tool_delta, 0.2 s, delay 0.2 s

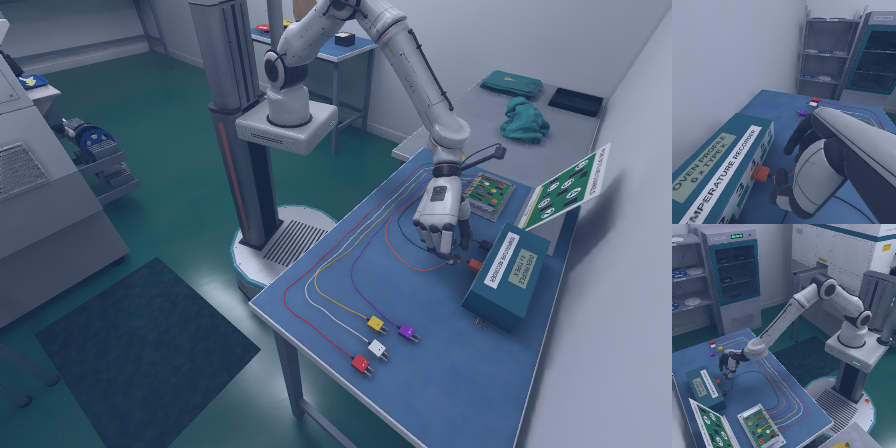R 323 565 477, 42 85 -33, -62 0 -78, 13, tips 24 42 154, 24 92 157, 9 61 104, -14 58 93, -30 55 84. Base. Camera 615, 2 70 71, 100 -3 0

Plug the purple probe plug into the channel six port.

R486587487501501499499t500500500i500500500m500501502r500499501l500500501 B500500500
